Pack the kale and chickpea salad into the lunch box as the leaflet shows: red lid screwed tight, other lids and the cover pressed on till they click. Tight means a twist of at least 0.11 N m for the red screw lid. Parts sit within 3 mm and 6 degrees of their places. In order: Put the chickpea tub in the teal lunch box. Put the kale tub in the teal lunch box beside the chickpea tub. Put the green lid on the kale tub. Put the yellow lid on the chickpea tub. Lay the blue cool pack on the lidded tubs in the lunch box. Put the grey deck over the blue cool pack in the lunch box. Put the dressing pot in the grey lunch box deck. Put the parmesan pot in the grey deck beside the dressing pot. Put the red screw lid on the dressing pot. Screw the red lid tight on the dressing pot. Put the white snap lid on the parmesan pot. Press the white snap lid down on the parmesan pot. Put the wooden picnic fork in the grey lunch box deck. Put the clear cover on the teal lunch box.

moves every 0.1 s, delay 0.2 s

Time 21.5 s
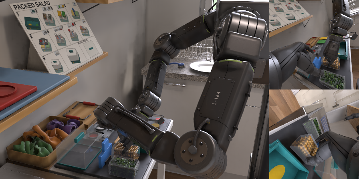C521 R494655496460591513470500405034t513507605i513570605m506537554r492533549l482533544e538572571 L487622474522592533544521413044t513499605i513422605m505463563r491467555l482467550e538589386

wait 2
Rm500501499r500501499l500501499
L502500500499502503500
R501498500 L503501500498505505500
R501489500 L505506500497508510500
R502479501r499501499 L507511500496511513500
R505467505e494475514 L508515500495513515500
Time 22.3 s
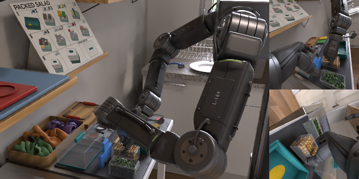C521 R494655496460591513470500405034t513507605i512570605m506538552r492535548l482535543e538572571 L487623474520593531541521411044t513499605i513422605m505463563r491467555l482467550e538589386

R510460511 L508516500495513516500
R517464521 L508516500495514517500
R524475530 L509517500495514517500
R529488536 L508517500494514517500
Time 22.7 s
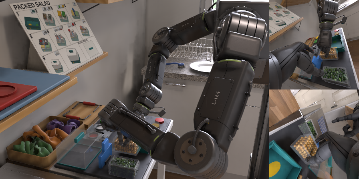C521 R496645497460591513470500405034t513507605i512570605m506538552r491536547l482535543e536565575 L488628473508597524524522405044t513499605i513422605m505463563r491467555l482467550e539589386

R530497537 L509517499494513516500l500500501
R524507528 L508516499495513516500
R515512517 L508517499495514516500
R507511507 L507517498495514517500
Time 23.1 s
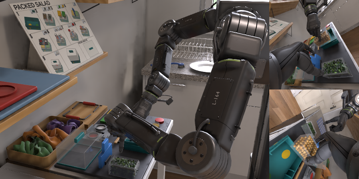C521 R504639509460591513469500405034t513507605i512570605m506538552r491536547l482535543e545560587 L491634473491598517503518402044t513499605i513422605m505463563r491467555l482467550e540589386

Rt500524496 L507517498495514517500
L508517498495513516500
L508516498495512515500
L507513499496510512500
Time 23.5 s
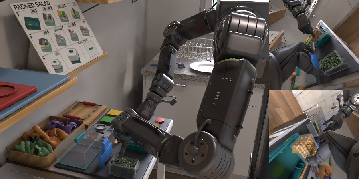C521 R508642513460591513470500405034t513507605i512570605m506538552r491536547l482535543e550562590 L492640472474595514483510402044t513499605i513422605m505463563r491467555l482467550e541589385

L505509499497507509500
L503505499498504505500
hold
L501500500
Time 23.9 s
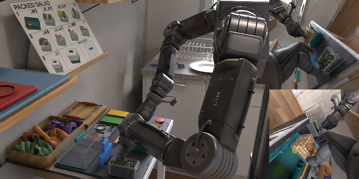C521 R508642513460591513470500405034t513507605i512570605m506538552r491536547l482535543e550562590 L494645472461591514470501405044t513499605i513422605m505463563r491467555l482467550e542589385

hold
hold
R502507500499499500500 L500508500
R502515501498498500500 L500518501500501500500
R502523501e503514495 L500523501
